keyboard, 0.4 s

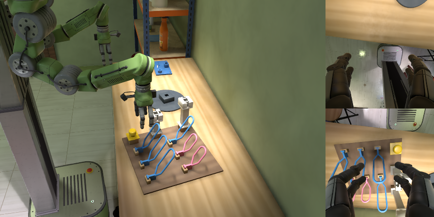R -70 744 954, 0 100 0, -29 0 96, 70, tips 18 -43 147, 18 43 147, -18 43 147, -18 -43 147. L -303 692 1435, 0 100 0, 27 0 -96, 126, tips 18 74 147, 18 -74 147, -18 -74 147, -18 74 147. Base. Camera 1737, 1 59 81, 100 -1 0

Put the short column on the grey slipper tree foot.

R> a1 r1 w2 L> a1 w2 B 48 49 3.3
